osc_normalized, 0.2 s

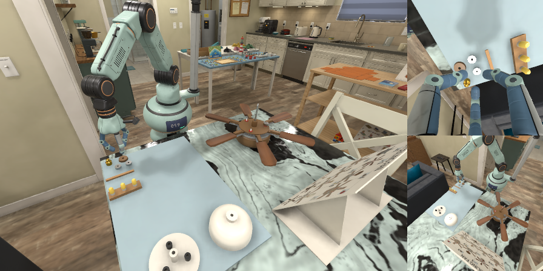R 360 -370 114, 1 0 -100, 63 -77 0, 33, tips 0 -24 146, 21 13 146, -21 13 146. Base. Camera 1032 -369 574, -71 42 -57, 51 86 0

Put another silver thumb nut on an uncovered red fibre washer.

[-0.032, -0.130, -0.150, 0.008, 0.009, -0.046, 0.53, 0.000, 0.000, 0.000, 0.000, 0.000, 0.000, 0.000, 0.000, 0.000, 0.000, 0.000, 0.000]
